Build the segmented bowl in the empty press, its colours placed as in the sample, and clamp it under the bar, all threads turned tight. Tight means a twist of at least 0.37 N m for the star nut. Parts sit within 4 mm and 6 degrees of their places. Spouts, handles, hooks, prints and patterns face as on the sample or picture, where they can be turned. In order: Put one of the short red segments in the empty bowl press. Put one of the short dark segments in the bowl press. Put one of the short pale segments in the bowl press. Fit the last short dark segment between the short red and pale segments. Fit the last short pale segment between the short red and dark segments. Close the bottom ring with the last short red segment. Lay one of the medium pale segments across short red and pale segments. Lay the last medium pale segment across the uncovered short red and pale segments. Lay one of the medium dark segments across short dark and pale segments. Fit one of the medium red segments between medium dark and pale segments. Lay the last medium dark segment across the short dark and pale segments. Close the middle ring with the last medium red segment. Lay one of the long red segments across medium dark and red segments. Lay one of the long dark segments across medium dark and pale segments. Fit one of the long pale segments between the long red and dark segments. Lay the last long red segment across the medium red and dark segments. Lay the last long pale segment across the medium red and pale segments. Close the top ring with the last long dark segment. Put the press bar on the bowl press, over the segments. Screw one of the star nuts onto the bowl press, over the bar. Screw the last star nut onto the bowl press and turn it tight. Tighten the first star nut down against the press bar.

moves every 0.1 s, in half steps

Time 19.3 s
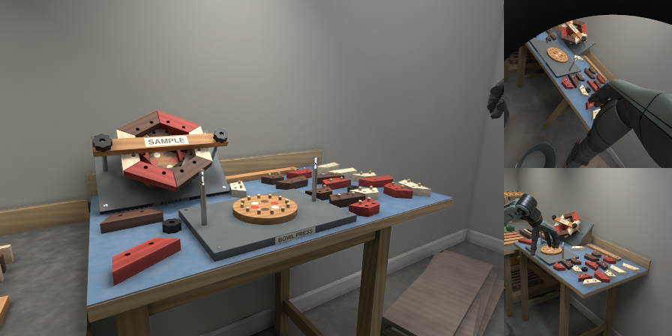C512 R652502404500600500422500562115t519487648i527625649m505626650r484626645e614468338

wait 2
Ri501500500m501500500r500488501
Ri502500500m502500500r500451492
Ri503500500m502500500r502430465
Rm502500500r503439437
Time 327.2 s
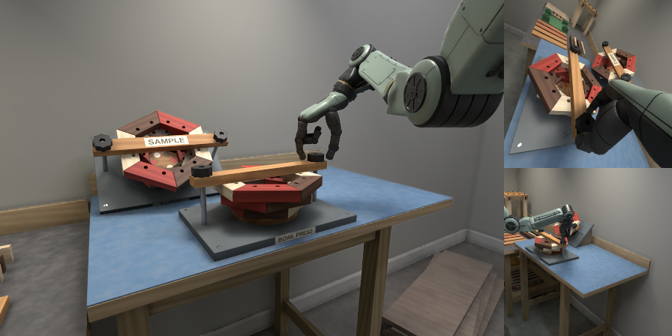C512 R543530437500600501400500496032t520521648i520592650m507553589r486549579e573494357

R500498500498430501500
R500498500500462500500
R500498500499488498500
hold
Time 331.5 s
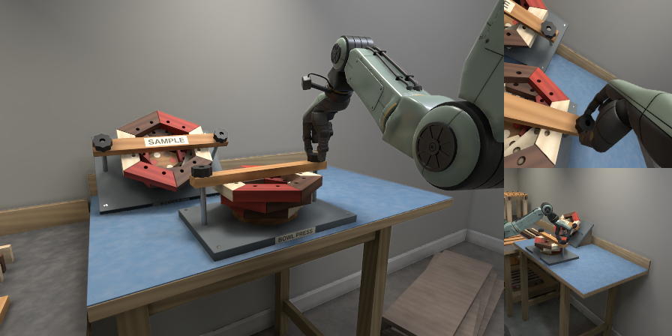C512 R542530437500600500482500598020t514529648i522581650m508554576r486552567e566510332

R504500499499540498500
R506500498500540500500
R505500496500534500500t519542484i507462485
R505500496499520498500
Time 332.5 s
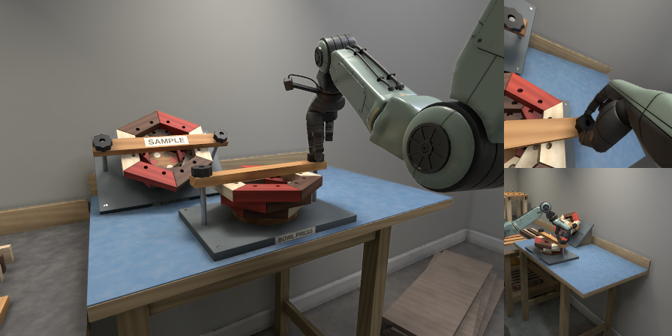C512 R542530437500600500509500600021t514528648i522582650m508554576r486552567e563510332

R503494497i499500500
Rt500499500i500499500
Rt500499500i500499500
Rt500496500i500502499
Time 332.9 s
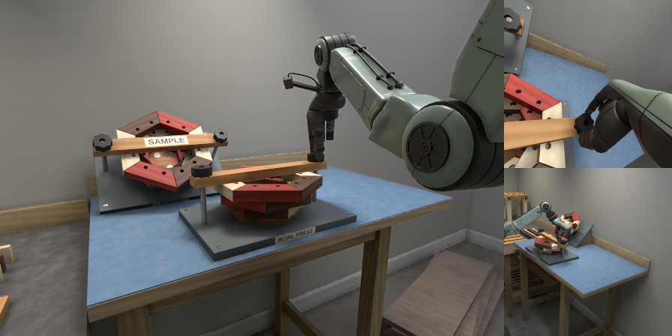C512 R542529437500600500511500599024t514526648i522585651m508554576r486552567e562510332

R500498497t502494500i499506499m500499505r500498505
R497490497500498500500t504492500i498510498m500499507r500499506
R491474495500492500500t504495500i498509499m500500507r500499508
R481464489500482500500t503498500i499503500m499500507r500499507
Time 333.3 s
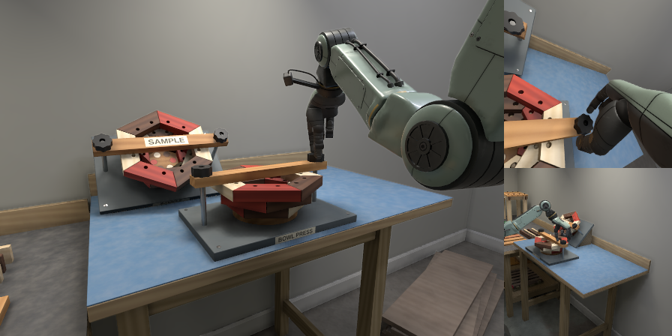C512 R542526436500600500508500600036t517519648i520594649m508553582r486550573e562510333

R466472481500470500500i500499501m499500507
R454482475498460501500r500498504
R448488470498452501500m500500503
R442490467500448500500
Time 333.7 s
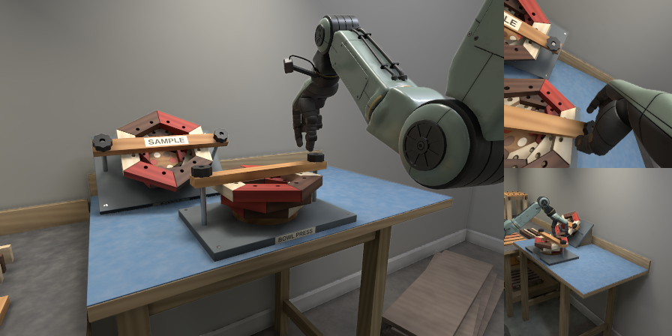C512 R532521431500600500479500598035t519519648i520594650m508553589r486548579e562510332

R441492465500446500500
R441492465498444501500
R442494467498446501500
R442496467498446501500
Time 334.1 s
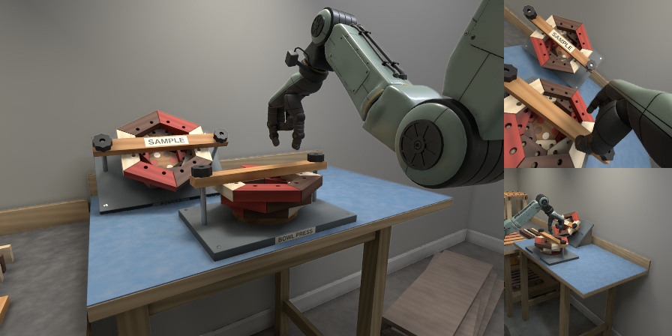C512 R519520424501600500441500581035t519519648i520593650m508553589r486548579e560509333

R440496467498446501500
R440498467498446501500
R441500465498446501500
R440502467498446501500
